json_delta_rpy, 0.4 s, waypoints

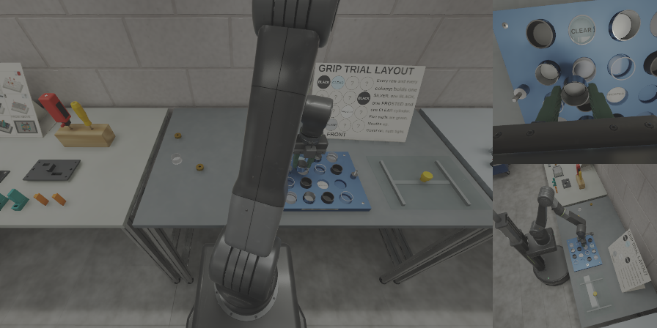R 428 -196 78, 1 1 -100, 0 -100 -1, 38. Base. Head 0 49. Camera -91 -1 670, 66 0 -75, 0 -100 0

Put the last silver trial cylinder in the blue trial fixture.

{"arm": {"position": {"x": -31.5, "y": -99.6, "z": -2.9}, "rotation": {"roll": -0.5, "pitch": 0.1, "yaw": 0.0}, "grip": 0.31}, "base": {"forward": 0.0, "left": -0.1, "turn_left": 0.0}, "head": {"pan": -0.1, "tilt": 0.0}}
